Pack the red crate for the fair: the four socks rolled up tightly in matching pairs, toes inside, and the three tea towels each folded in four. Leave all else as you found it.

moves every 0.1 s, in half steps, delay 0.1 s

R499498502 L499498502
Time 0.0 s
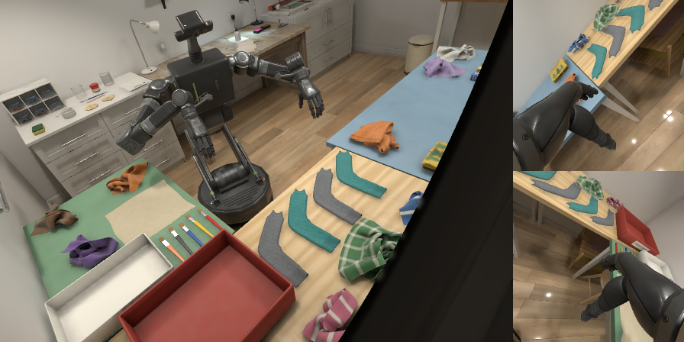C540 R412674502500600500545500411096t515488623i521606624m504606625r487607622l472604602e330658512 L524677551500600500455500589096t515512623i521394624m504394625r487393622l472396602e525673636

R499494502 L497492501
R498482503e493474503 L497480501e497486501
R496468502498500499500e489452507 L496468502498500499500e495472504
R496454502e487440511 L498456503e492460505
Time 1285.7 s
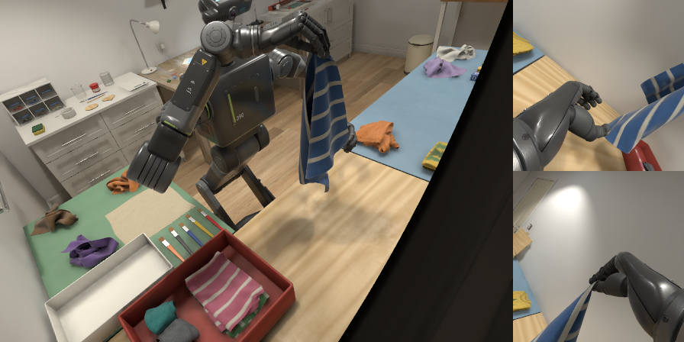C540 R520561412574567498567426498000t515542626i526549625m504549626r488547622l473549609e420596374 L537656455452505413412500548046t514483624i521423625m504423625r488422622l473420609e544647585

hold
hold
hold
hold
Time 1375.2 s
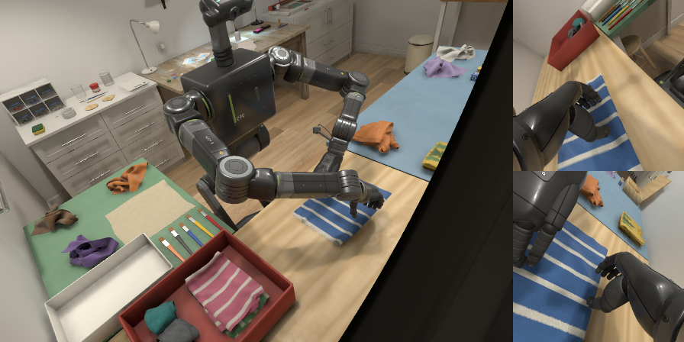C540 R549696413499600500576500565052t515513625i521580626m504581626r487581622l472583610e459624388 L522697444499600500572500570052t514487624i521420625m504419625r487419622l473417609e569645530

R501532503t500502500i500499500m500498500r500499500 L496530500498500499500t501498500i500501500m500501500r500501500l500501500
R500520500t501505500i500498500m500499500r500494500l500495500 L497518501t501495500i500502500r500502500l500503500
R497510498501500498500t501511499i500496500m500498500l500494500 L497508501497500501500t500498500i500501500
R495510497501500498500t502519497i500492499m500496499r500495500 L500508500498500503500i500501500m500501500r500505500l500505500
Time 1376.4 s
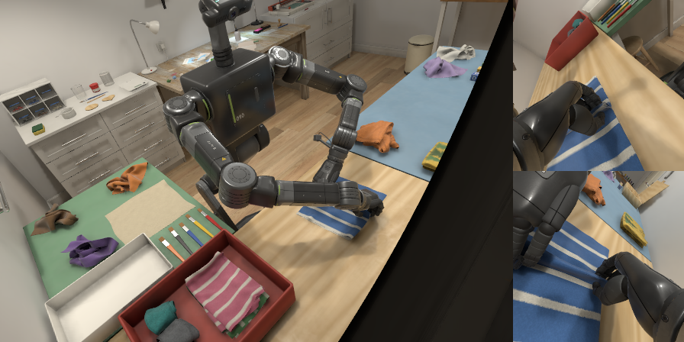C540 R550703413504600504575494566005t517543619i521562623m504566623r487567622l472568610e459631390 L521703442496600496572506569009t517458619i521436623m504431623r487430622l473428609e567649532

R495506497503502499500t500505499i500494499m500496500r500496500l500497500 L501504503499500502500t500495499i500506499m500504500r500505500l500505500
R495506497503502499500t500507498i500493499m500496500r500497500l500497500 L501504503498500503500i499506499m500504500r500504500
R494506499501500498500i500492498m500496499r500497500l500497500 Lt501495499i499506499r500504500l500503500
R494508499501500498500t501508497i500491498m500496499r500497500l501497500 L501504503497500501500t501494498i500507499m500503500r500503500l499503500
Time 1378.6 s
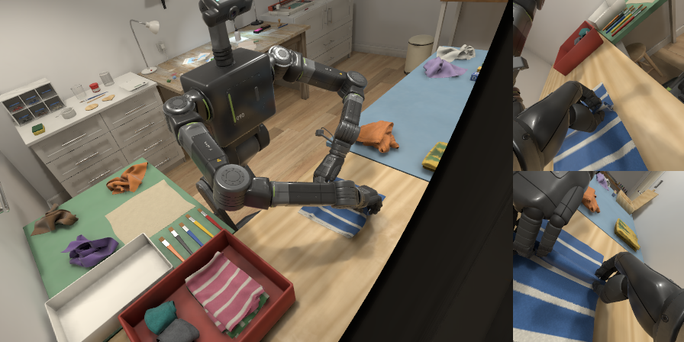C540 R550697413509599507575489565000t517545621i521560625m504558624r487555622l472557610e455630387 L522697443491599491571512569000t517455621i521440625m505443624r487444622l472442609e568647535

R497486501
R497496501m500496499
Lt501487495i499513496
hold
Ri499488496m500496498l500499500 Ll500501500
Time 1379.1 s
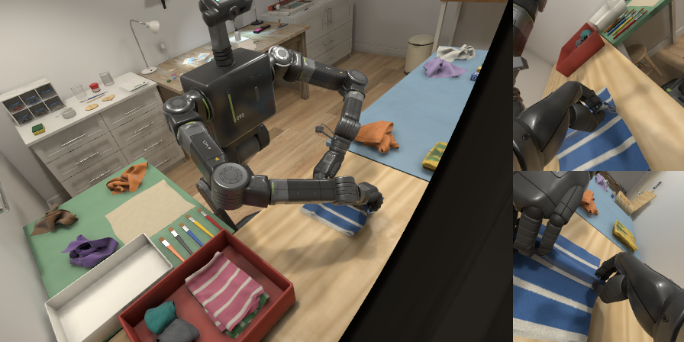C540 R550694413509599508575488565000t517545621i521560625m504558625r487554622l472557610e455628386 L522694443491599492572512569000t517455621i521440626m504444624r487446622l472444609e569645535

R497498501 Lt500486494i499514495m500504498r500502499
L496498500
R497498501t501513495 Ll500501500
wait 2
Ri500487495m500495498r500499500
R497494501l500499500 L497494501
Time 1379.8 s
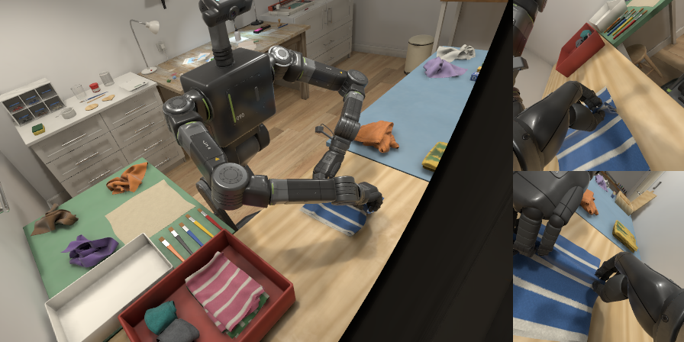C540 R549694413509599508575488565000t516545621i521560626m504558624r487554622l472556610e455628386 L521694443491599492571512569000t517455622i522440626m504444624r487447621l472445609e569645534

R497484501 L497486501
R497474501t501513494m501495498 L499474502
R497462501e500472493 L499462502
R497452501 L497452501
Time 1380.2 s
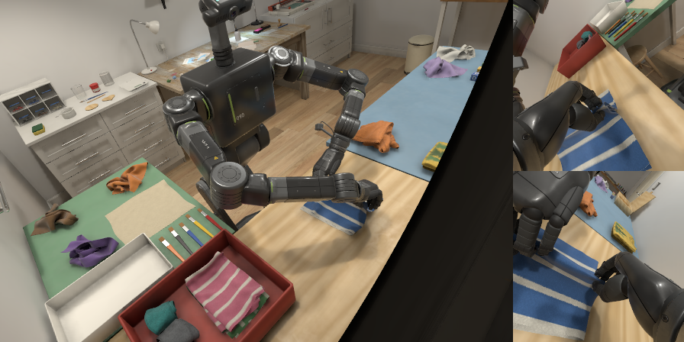C540 R549690413509599508575488565000t517545621i522560626m504558625r487553622l472555610e454626386 L522690443491599491572512569000t517455622i522440626m504444624r487447621l473445609e570644535

R497446501 L497446501
R497444501 L497444501
R498442499 L497442501
R497442501 L497442501
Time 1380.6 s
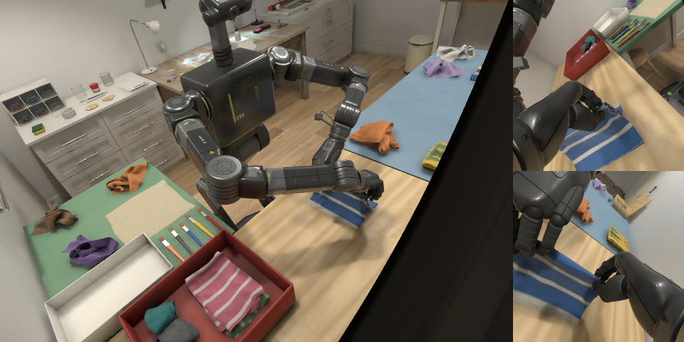C540 R549679413509599507575488565000t517545621i522560626m504557625r487553622l472555610e453620384 L522679443491599491571512569000t517455622i522440626m504444624r487447621l473445609e571640534

R497442501e499464495 L498442499
R499440502e499462497 L497444501e511472490
R497442501e499468497 L497442501
R497442501e497470498 L498440499
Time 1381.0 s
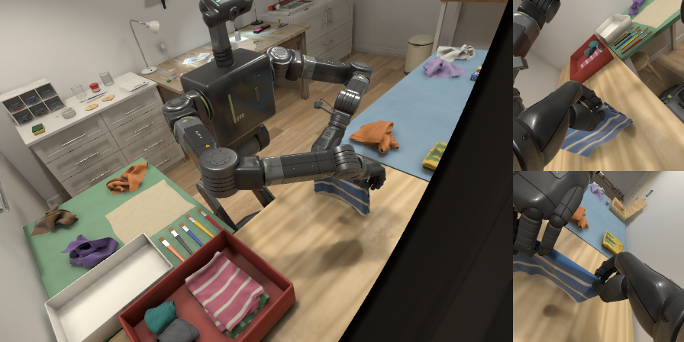C540 R549667413509599507575488565000t517545621i522560626m504557625r487553622l472555610e453612382 L522667443491599491571512569000t517455622i522440626m504444624r487447621l473445609e573635532

R497444501e500470500 L497442501
R497440501 L497442501
R497440501 L497442501
R497444501 L496444500
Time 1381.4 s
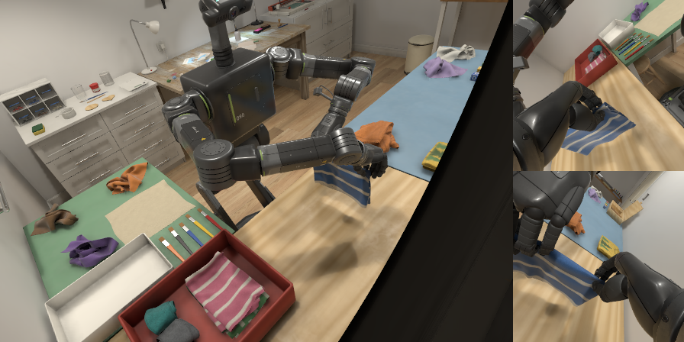C540 R549655413509599507575488565000t517545621i522560626m504557625r487553622l472555610e452606382 L522655443491599491571512569000t517455622i522440626m504444624r487447621l473445609e575630530

R500448500 L498448499
R497454501 L498454499
R497464501 L497466501
R497476501 L497476501
